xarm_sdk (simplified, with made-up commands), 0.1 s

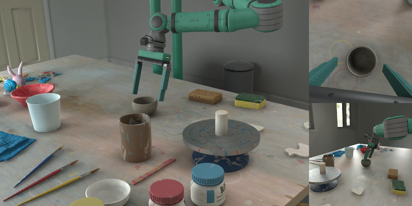R 206 -517 78, 9 -31 -95, -96 -27 0, 128. Camera 1467 -1237 581, -81 48 -35, 52 85 -4
arm.set_servo_cartesian([205.8, -516.5, 77.8, -179.8, -19.0, -74.4])
arm.set_gripper_position(850)

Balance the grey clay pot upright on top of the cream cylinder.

arm.set_servo_cartesian([205.2, -519.7, 70.6, -179.9, -19.0, -74.4])
